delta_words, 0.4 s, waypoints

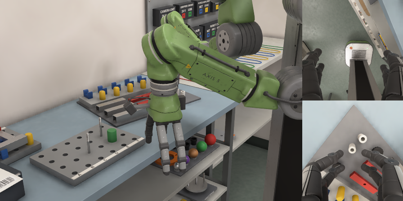R 79 543 1517, 0 100 -1, -13 -1 -99, 37, tips 18 -26 147, 18 27 147, -18 27 147, -18 -26 146. L 23 452 794, 0 100 0, -26 0 96, 126, tips 18 74 147, 18 -74 147, -18 -74 147, -18 74 147. Base. Camera 606, -1 38 93, 100 2 0

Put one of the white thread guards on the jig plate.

R right 1 down 6 tipaway 0t500501500i500499500m500500500r500500500 L right 0 B500500500
